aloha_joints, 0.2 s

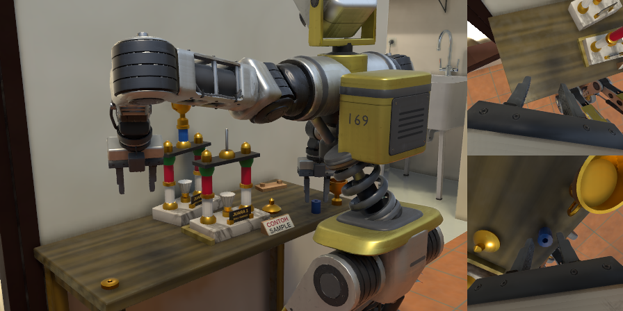R joints 70 67 -105 126 62 -69 108, 299 -252 46, 0 0 -100, -66 -75 0, 44. L joints 49 109 -62 137 88 -48 3, 318 341 206, 37 -20 -91, -48 -88 0, 54. Torso joints 365. Base. Camera -617 893 532, 72 -65 -24, -67 -74 -1
[0.855, 1.907, -1.090, 2.396, 1.544, -0.835, 0.058, 0.49, 1.219, 1.163, -1.836, 2.208, 1.079, -1.196, 1.881, 0.40, 0.365, 0.000, 0.000, 0.000]

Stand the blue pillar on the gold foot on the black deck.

[0.856, 1.907, -1.090, 2.396, 1.544, -0.835, 0.058, 0.49, 1.186, 1.143, -1.846, 2.178, 1.047, -1.168, 1.889, 0.40, 0.365, 0.000, 0.000, 0.000]
